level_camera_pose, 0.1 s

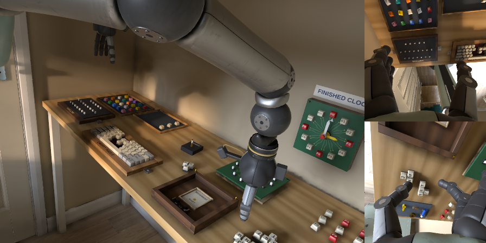R 206 413 522, 4 99 9, 42 -10 90, 52, tips 0 -35 145, 23 103 129, 0 34 146, -23 101 131. L -295 235 1177, 0 100 0, 53 0 -85, 126, tips 0 76 145, 23 -74 147, 0 -74 147, -23 -74 147. Base. Camera 1317, 5 39 92, 99 -12 0
R552603380504599509542490590052t500500500i500500500m500500500r500500500 L426559544500600500553500415126t500500500i500500500m500500500r500500500 B500500500

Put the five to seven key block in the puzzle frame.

R561607375507599509558489580053t500499500r500503497
